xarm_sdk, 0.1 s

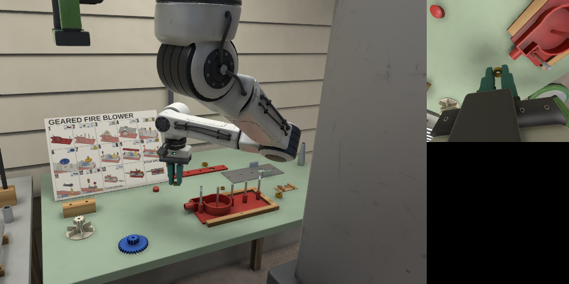R 733 -109 114, 0 0 -100, -60 -80 0, 16. Base. Camera -208 242 609, 84 -43 -33, -45 -89 4
arm.set_servo_cartesian([732.6, -108.7, 114.2, -179.8, 0.0, -36.6])
arm.set_gripper_position(142)
base.move(0.0, 0.0, 0.0)

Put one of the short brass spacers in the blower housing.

arm.set_servo_cartesian([712.6, -153.2, 130.8, -180.0, 0.1, -36.6])
arm.set_gripper_position(69)
